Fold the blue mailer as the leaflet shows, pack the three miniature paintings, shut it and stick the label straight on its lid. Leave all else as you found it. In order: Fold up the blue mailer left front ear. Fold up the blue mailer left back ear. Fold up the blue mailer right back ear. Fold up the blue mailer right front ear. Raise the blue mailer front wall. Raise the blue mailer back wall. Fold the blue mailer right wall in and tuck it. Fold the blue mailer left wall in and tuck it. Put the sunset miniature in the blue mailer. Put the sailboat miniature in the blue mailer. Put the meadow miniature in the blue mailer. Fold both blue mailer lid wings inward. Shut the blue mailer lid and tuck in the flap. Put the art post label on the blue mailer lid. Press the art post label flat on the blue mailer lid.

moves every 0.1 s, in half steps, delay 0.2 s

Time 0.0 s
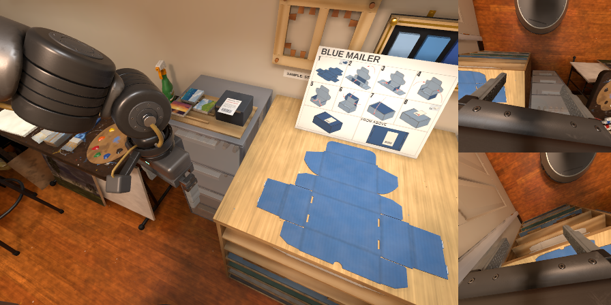C549 R554604231500600500417500556110e541516171 L466596309500600500417500556110e403500299

hold
R500496500 L500496500
R500484500e500484500 L500484500e500484500
R500468500e500466500 L500468500e500466500
R498452500e500452500 L498452500e500454500
R498442500e496448500 L498444500e496450498
R498442500e496450498 L500442500e496450498
R500450500e498452500 L500450500e498454498
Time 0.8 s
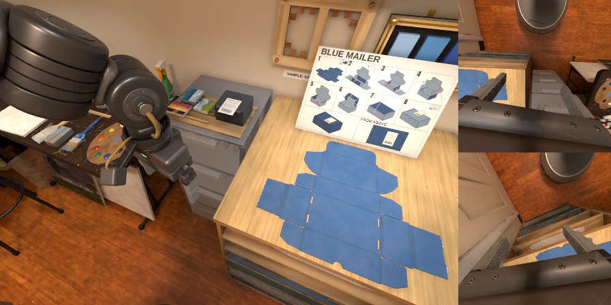C549 R555599231500600500417500556110e541510171 L466590309500600500417500556110e403495298

R500456500e500456500 L500456500e500456500
R500458500e500456500 L500458500e500456500
R500458500e502458500 L500458500e500456500
R500456500e500456500 L498456500e500456500
R500458500e502458500 L498458500e500456502
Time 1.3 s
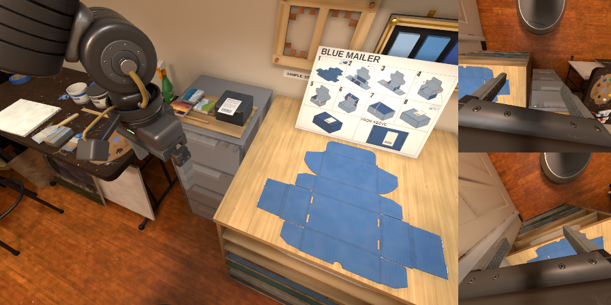C549 R554586231500600500417500556110e541498171 L466577309500600500417500556110e402483298

R500466500e506460502 L500468500e504460504
Re506476500 L500484500e506474504
R500496500
hold
hold
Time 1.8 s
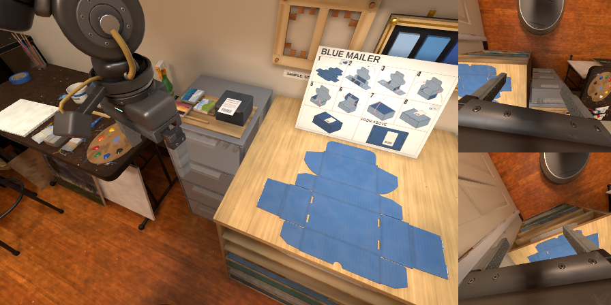C549 R554577231500600500417500556110e541489171 L466569309500600500417500556110e403473298

hold
hold
hold
R502498498
R506500494502500500500
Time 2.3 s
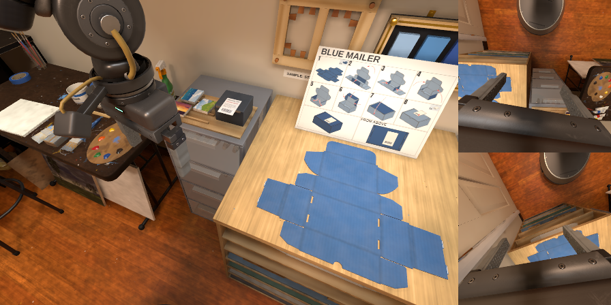C549 R554577230500600500417500556110e541489171 L466569309500600500417500556110e403473298

R509502487504500500500
R513502479506500500500
R518504473508502501500e501516456
R522508469510502503500e501520450
R524514467512500503500e502526442
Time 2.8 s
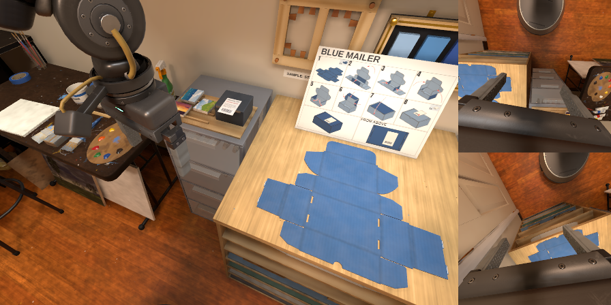C549 R557578228500600503417498556110e542490167 L466569309500600500417500556110e403473298

R524518465514498503500e504536436
R522526463516498503500e504546432
R518534463518496505500e504556430
R514542467520494505500e506564432
R510550475520492505500e510574437
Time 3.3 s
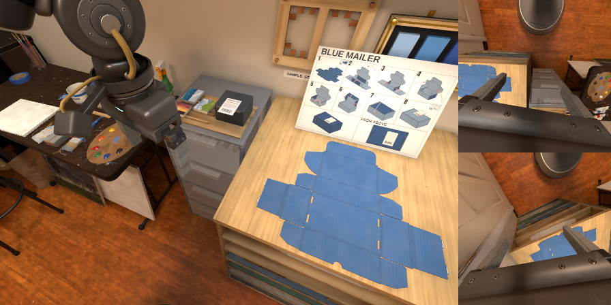C549 R562582219497599515417489555110e543498153 L466569309500600500417500556110e403473299

R503558484520488505500e514586443
R496566498522484507500e517594453
R487570511524480508500e518600463
R478574527524476506500e522606475
R469576542524472504500e526612496
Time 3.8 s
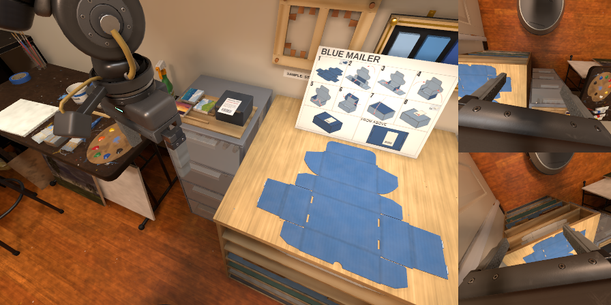C549 R564596215488594532413475543110e545518137 L466569309500600500417500556110e403473298

R460574560524466504500e531612510
R453570573524462502500e534606528
R444564587524458498500
R436556596524454496500e538590563 Le500500500
R427546602523448491500e539576579
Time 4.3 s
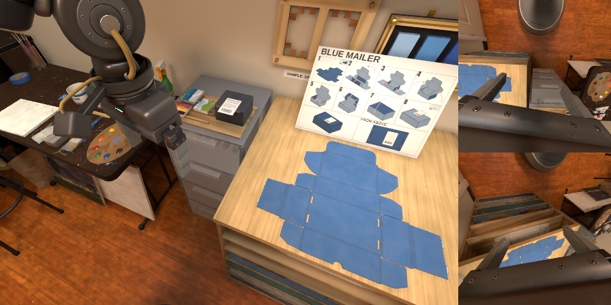C549 R555615228474585546407466511110e552545137 L466569309500600500417500556110e403473298

R427534604523446487500e538560593
R423526601521444485500e536544602
R424520597519444481500e531530608
R426512591518442477500e528512618
R431508582516442473500e523494616
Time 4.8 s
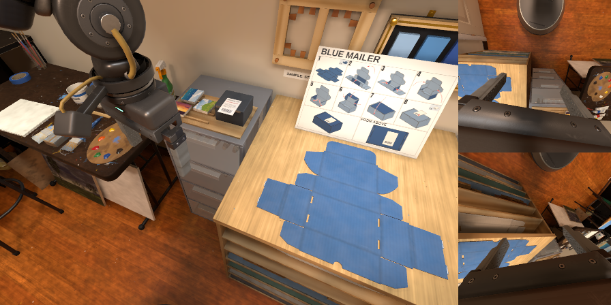C549 R537625253460579546410477462110e561563157 L466569309500600500417500556110e403473298

R437504572514442469500e518476619
R448500563512446467500e511464611
R458498553510448467500e503454602
R469496544508450464500e498444598 Le500498502
R482496537508452464500e494438588
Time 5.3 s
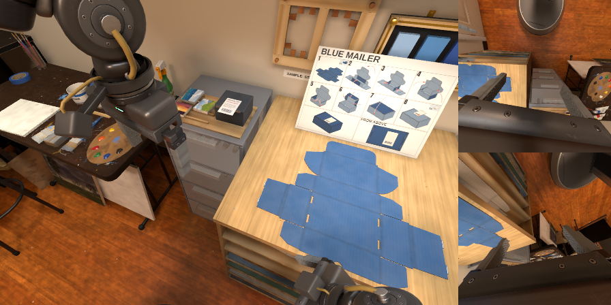C549 R521626272460584536437504422110e567561186 L466569309500600500417500556110e403473298

R492496530506456464500e487436579
R500490524504460464500e483432571 Le498500498
R507490518502464466500e480432565
R513488517502468468500e481436553
R517492513500472470500e479444547
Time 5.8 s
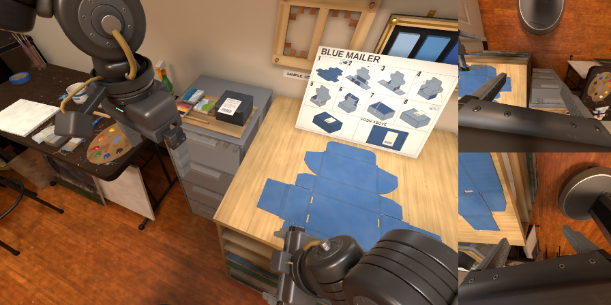C549 R518625280475593528476522405110e565546208 L466569309500600500417500556110e403474298

R519488513500476474500e479448539
R519488509499480478500e480454531
R518488507499484482500e482462523
R514492505501490486500e487472515
R510494503501494490500
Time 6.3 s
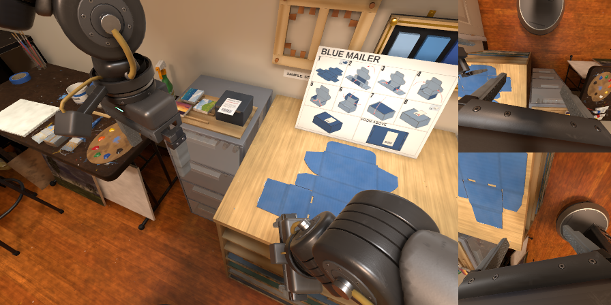C549 R523623283491597524502524403110e560532219 L466569309500600500417500556110e403473299

R504496500500496494500
hold
R500500500
hold
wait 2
B507500493
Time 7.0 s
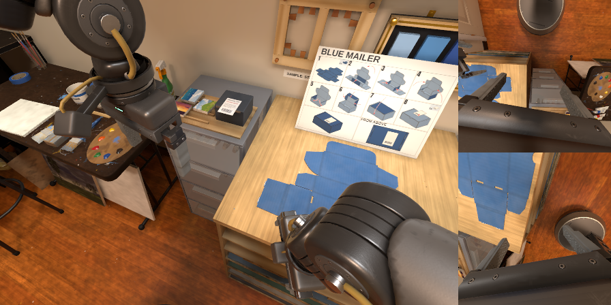C549 R525621284496597524508524403110e558528221 L466569309500600500417500556110e403473298

B520500481
B535499467
B547498457
R510506505 L514506507 B555498449
R506504500 B558497447
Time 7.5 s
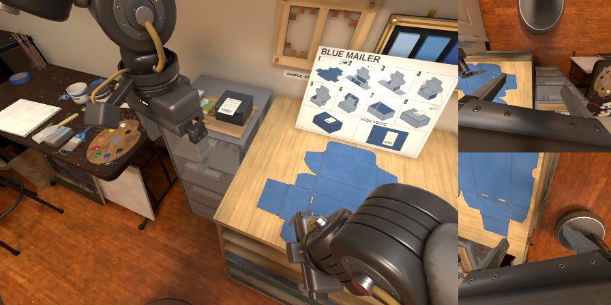C549 R534621284498597525501525403110e563528220 L478568312501600500422500562110e412473305

B557497448
L496496494 B550498454
B540499464
B526499476
B512500489
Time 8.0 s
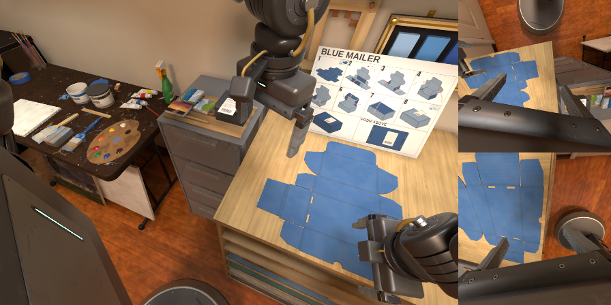C549 R566622282502597524484524404110e581528213 L516569321500600500434500575110e449473325

R492494499 L488496497
L488496497
hold
hold
hold
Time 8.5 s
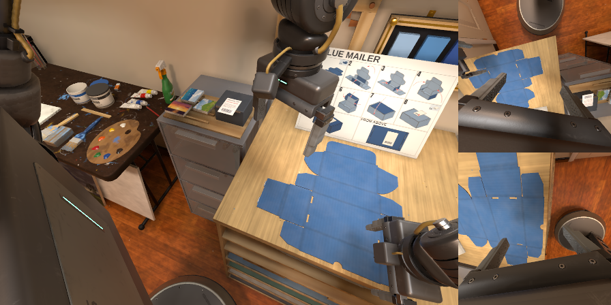C549 R569621281503597525481525405110e585528211 L520569321500600500436500577110e457473329

hold
hold
hold
hold
hold
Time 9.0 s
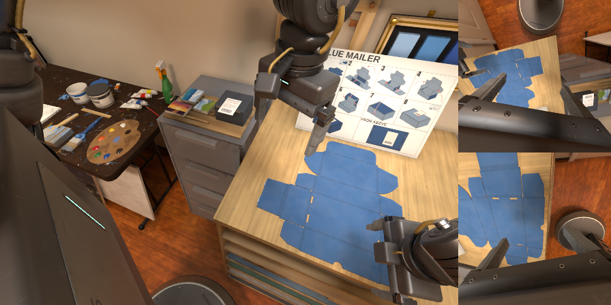C549 R570621281503597524481524405110e585528211 L521569321500600500436500577110e458473329

R520508531497504510494 L500516500498472498500
R536514562495508520487 L496532498494444494495
R545518581492510526500 L494542500493426492500e506530565
R545520583492510526484 L496544504493426492493e508534565
R543524581492512526500 L496544502495426492500
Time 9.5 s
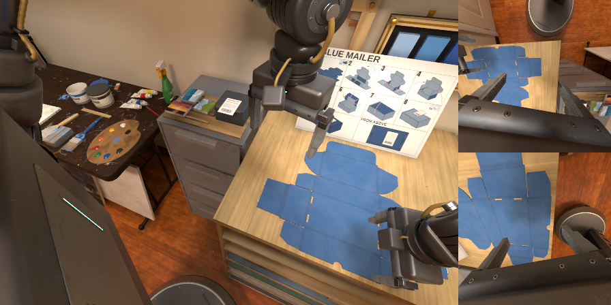C549 R574623288495597522476520405099e585530216 L520573320503600498420503560109e458475333

R541532573492512528493 L494542496495426492500
R533546554492512528500 L495540492495426492500
R524558538492512526497 L496540496495426492495
R513560521495510520500 L496542498495426492500
R507550508495508514500 L494542498493426492500e515520513
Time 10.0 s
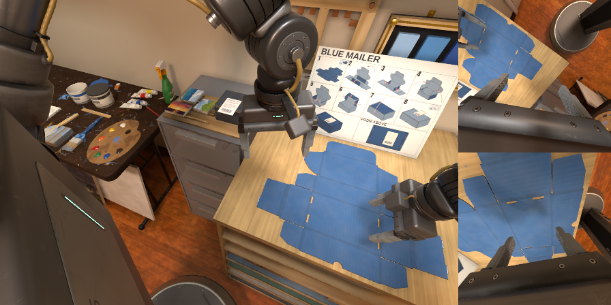C549 R584632306474595516464506407081e581540237 L519584320511599498401511500098e460482345

R502530500497504508500 L494540496493426492500
L494540494494426494495
R500500498 L496540496494426494500
L498544496495426492497
L498550496495426492500e535526490
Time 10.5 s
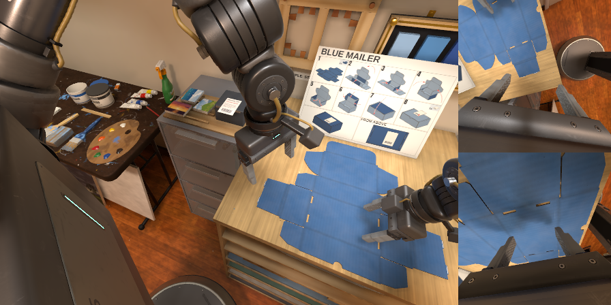C549 R585640308465593515459500409080e578549246 L518594320518598502421516440093e464487348

L498554496495426492497e541530485
L500558494495426492500e547536481
L503558492495426492496e549540479
L503560490495426492500e552544475
L503560492493424492497e550546475
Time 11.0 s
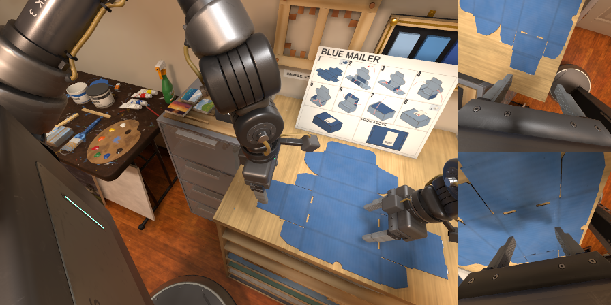C549 R585640308466593515459500409080e578549246 L518607318521597510474515405083e473495346

L503560492493424492500
L502558494495426492497e545558483
L500558494495426492500e542576499
L500560494495426492496e538584506
L500560496495426492500e533590510
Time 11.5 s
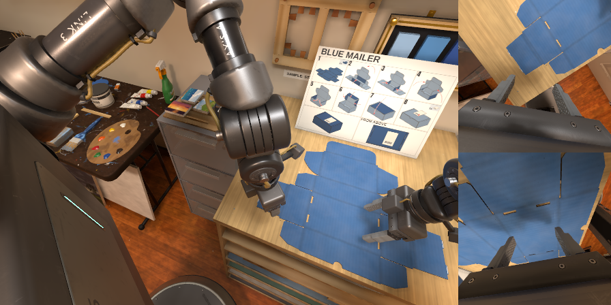C549 R585640308466593515459500409080e578549246 L519622317519597518537510408077e486507341

L502560496495426492497e530590508
L500558498495428492500
L498552500495434492500
L498534500498458496500
L500514500500482498500
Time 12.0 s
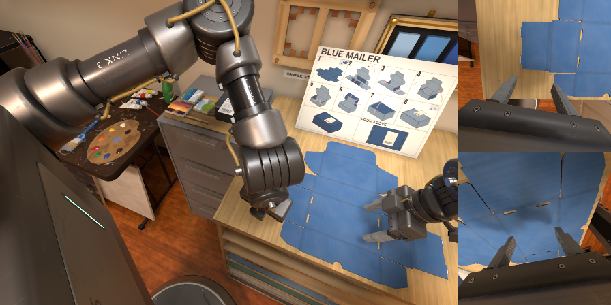C549 R585640308466593515459500409080e578549246 L519637316512597523585502447070e494528343

hold
hold
hold
hold
R496518500 L498518498
R494534498 L498536496498500500500e506542504
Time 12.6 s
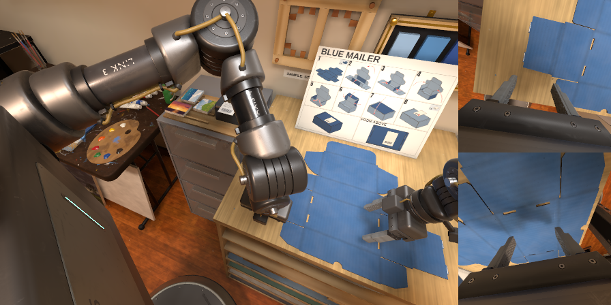C549 R585640308466593515459500409080e578549246 L519640316510596524591500459070e495533342

R496540498 L500540494e503550512
R500532500 L502532498e501546512
R500526502 L502522498
R498518500 L500514498
R498518500 L500508498
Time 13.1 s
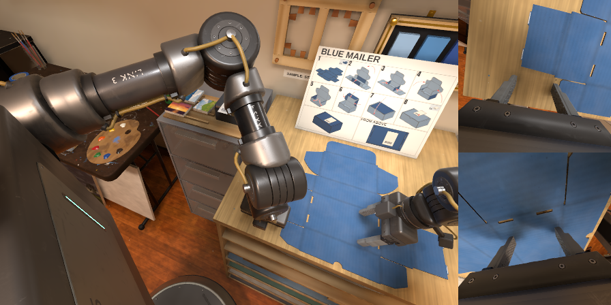C549 R585647307465593515459500409080e577554247 L519647315510597523591500459070e496541343

hold
hold
L512504497
L522504493
L520502493
L514500497
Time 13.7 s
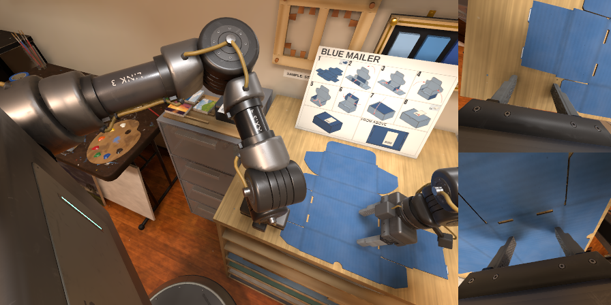C549 R585647307466593515459500409080e577555248 L519648314510597523591500459069e496544343

L508496501
L508490501
L510482499
L512476499
L516468497
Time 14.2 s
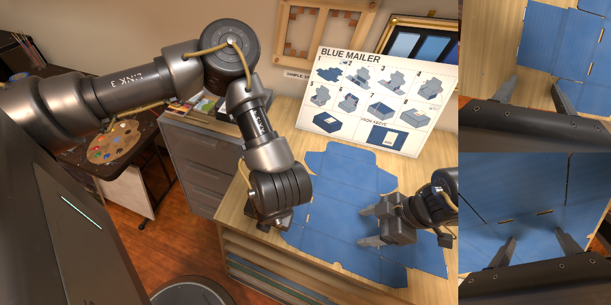C549 R585647307466593515459500409080e577555248 L521647314510597523591500459069e497543342

L520464493
L529464490
L535468488
L547484483498500496500
L558502478497500492500
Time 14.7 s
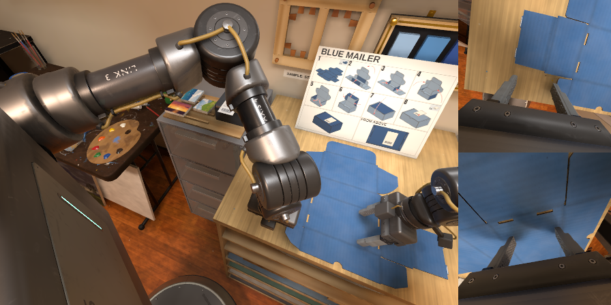C549 R585647307466593515459500409080e577555248 L524640312510597523591500459069e497537341

L566524472495500490500
L570532472495500490500
L570536470495500490500e516548471
L568530472495500490500e511548479
L566516472497500490500
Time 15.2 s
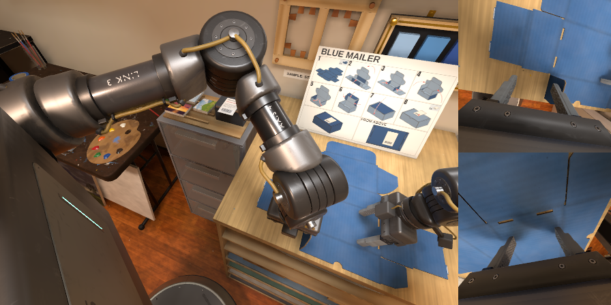C549 R585647307466593515459500409080e577555247 L537640307516597521591494459070e499540335

L560500478497500492500
L535488486
L506482500500502500485
L475484514507500512500
L456490523510500525500
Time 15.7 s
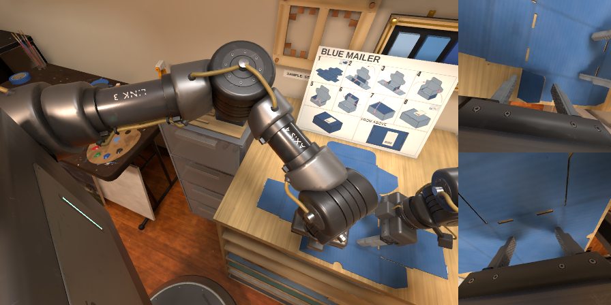C549 R585647307466593515459500409080e577555247 L551643300522596518591487460070e502547329

L465496518509500523500
hold
hold
hold
hold
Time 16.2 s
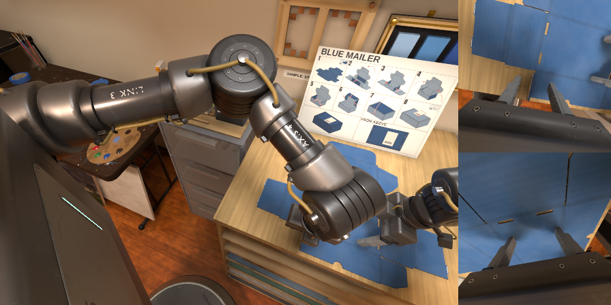C549 R585647307466593515459500409080e577555248 L544640303511597523591500459055e502544327

hold
hold
hold
L504504502
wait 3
R498498500 L502508502500500500460
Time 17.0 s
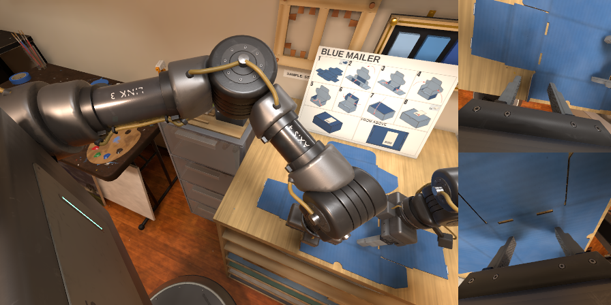C549 R585647307466593515459500409080e577555247 L544641304511597523591500459055e502544327

R498482500 L502512502500500500460
R500480500 L502510500500500500460
R500486500 L498502500500500500460
L486500505500502500470
R496498502 L475500514
R479496511500504500500 L462500526500504500500
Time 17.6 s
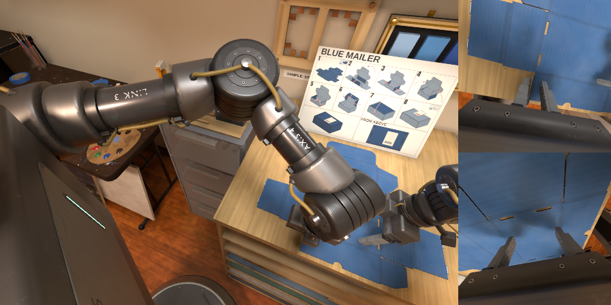C549 R584645307466593515459500409080e578553246 L545642304510597523591500459016e502545327

R459494519500506500500 L450500531500504500500
R444492524500506500500 L442502534500506500500
R442492524500506500500e500492500 L442502534500506500500
R444492524500506500500 L442502536500506500500
R446492525500506500500 L442502534500506500500e479488543
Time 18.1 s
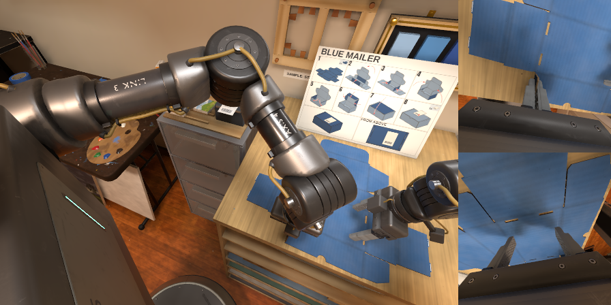C549 R578644310466593516457500410080e578552245 L535642309512597523590500456002e499544337

R446492525 L442502534500506500500
R446492525500504500500 L442502534502506502500
R448494523500506500500 L444502534502504502500
R451494521 L446502535502504502500
R457494517500504500500 L454502529500504500500
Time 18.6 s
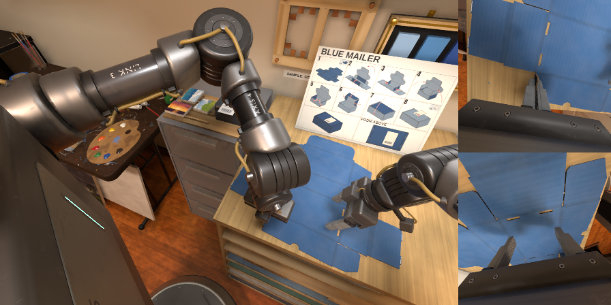C549 R564642316467593517453500412080e577551247 L521642318513597522587499451002e493541349

R463494518500504500500 L467502522500504500540
R469496514500504500500 L481502513502502500540
R473496512 L494500506502500500540
R479498509502502502500 L500498502502500502540
R484498507 L504494506500500502540
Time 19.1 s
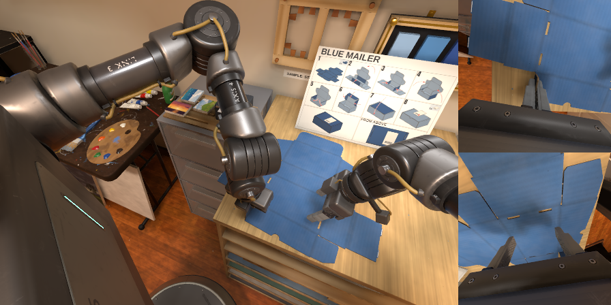C549 R554640321468593519449500414080e576552250 L511642324514597521585499448003e488541357

R490498503500502500500 L520492535500500500527
L532490568500500500516
L520492593
L496492600e440486566
L476492599e434484566
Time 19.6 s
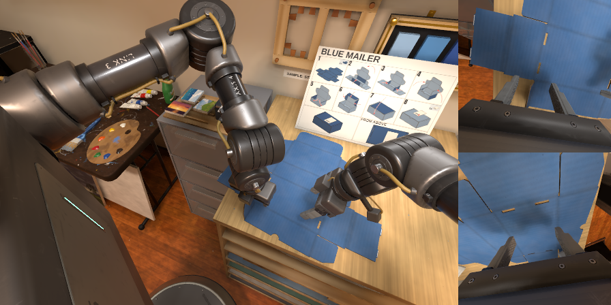C549 R550640322468593520448500415080e575552251 L514641330513597522585500448062e485540361

R500500500 L468492596500500498504
L470494596
L476496599
L490500596
L500504588500500500504
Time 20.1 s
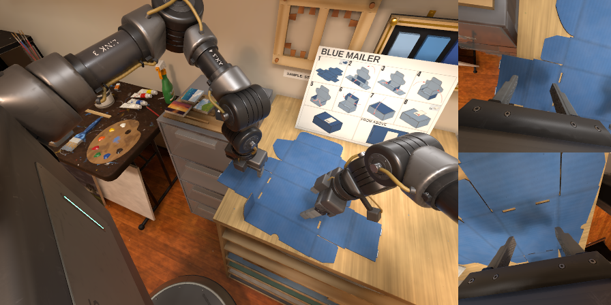C549 R551640323468593519448500415080e575552251 L510639355514597522585500448066e468537377

L507504575
L507502555
L504502530
L501500512
hold
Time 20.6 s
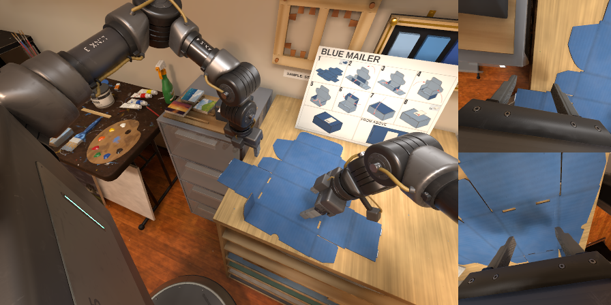C549 R551640323468593519448500415080e575552251 L509640375513597521585500448070e456538385

hold
hold
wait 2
L498498498
hold
hold
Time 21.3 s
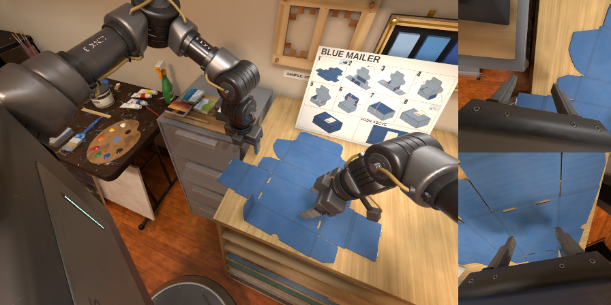C549 R551640323468593519448500415080e575552251 L509640377514597522585500448070e456538386

hold
R502518496 L502522496e512510495
R502536494 L507540492502498500500
R502542494 L507544492
R502534498 L506532496
